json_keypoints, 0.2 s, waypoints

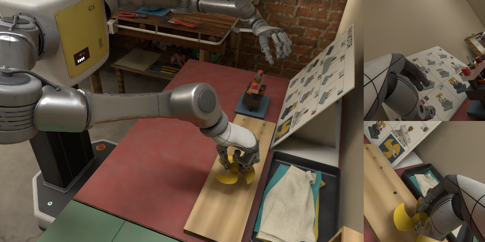R 693 -207 83, 0 0 -100, 92 40 0, 16, tips 16 33 134, 25 66 135, 6 66 135, -11 46 60. L 690 325 119, 45 -58 -69, -54 43 -72, 39, tips 14 -23 134, 25 -79 136, 7 -79 135, -11 -80 132. Base. Camera 785 -778 677, -30 72 -63, 92 39 1
{"right": {"points": [693.1, -207.5, 203.1, 676.6, -214.6, 83.1, 709.7, -200.0, 83.1], "thumb": [15.7, 33.2, 133.9], "index": [25.4, 65.5, 135.4], "middle": [6.3, 65.7, 135.4], "ring": [-10.7, 46.2, 60.1]}, "left": {"points": [636.4, 394.0, 201.7, 673.6, 337.9, 98.1, 706.0, 312.1, 140.7], "thumb": [14.1, -23.1, 134.2], "index": [25.1, -78.9, 135.6], "middle": [6.8, -78.6, 135.3], "ring": [-11.3, -79.6, 131.6]}, "base": [0.0, 0.0, 0.000]}

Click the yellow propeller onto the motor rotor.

{"right": {"points": [692.8, -193.1, 226.0, 682.8, -197.3, 106.0, 702.6, -188.7, 106.0], "thumb": [15.2, 41.2, 132.0], "index": [24.7, 61.7, 134.3], "middle": [6.2, 60.8, 133.4], "ring": [-10.7, 46.1, 60.3]}, "left": {"points": [636.4, 394.3, 201.6, 673.7, 338.0, 98.0, 706.0, 312.3, 140.6], "thumb": [14.4, -23.4, 134.2], "middle": [6.7, -78.8, 135.3]}, "base": [0.0, 0.1, 0.000]}
